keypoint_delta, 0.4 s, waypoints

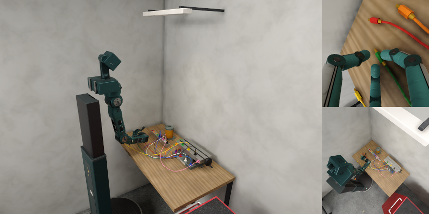R -257 1061 1807, -43 65 63, 37 76 -53, 23, tips 0 -20 153, 17 10 153, -17 10 153. Base. Camera 1940, 1 37 93, 100 -2 0

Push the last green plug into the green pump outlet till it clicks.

R497511501506503501502496505t500500500i501501501m500500500 B500500500
